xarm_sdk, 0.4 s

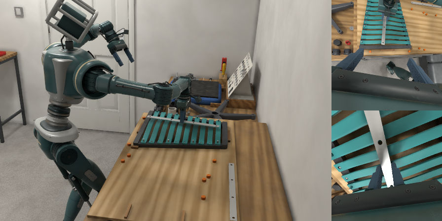R 504 -309 882, -1 0 -100, -79 -61 0, 23. L 323 -37 1160, 26 -54 -80, -86 -51 7, 110. Base. Camera -603 -1615 1641, 56 74 -38, 80 -60 3
right.set_servo_cartesian([503.8, -308.7, 881.8, 179.7, 0.1, -52.2])
right.set_gripper_position(180)
left.set_servo_cartesian([323.1, -36.6, 1160.1, 175.3, -36.7, -56.7])
left.set_gripper_position(850)
base.move(0.0, 0.0, 0.0)

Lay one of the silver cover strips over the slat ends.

right.set_servo_cartesian([584.5, -241.5, 881.9, 179.9, 0.0, -53.8])
right.set_gripper_position(3)
left.set_servo_cartesian([322.9, -36.4, 1159.9, 175.2, -36.7, -56.7])
